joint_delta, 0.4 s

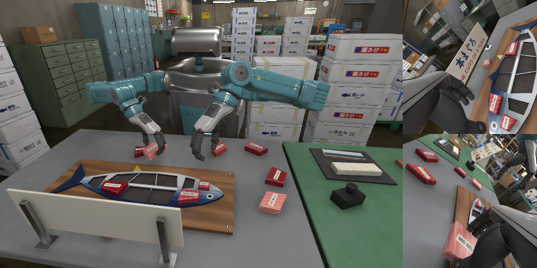R joints 106 34 -79 105 96 -64 -5, 511 -33 87, -1 0 -100, 24 97 0, 52, tips 15 9 125, 21 76 125, 4 76 126. L joints 120 52 -81 107 82 -76 37, 582 199 172, 1 0 -100, -94 34 -1, 45, tips 15 -16 124, 21 -77 126, 4 -77 126. Torso joints 151. Base. Camera 1042 372 492, -81 -33 -48, -37 93 -2

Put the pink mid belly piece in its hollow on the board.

R545456437493283494907485t501510500i500495499m500496500 L497500498501498503500500t500500500i500500500m500500500 T502 B500500500
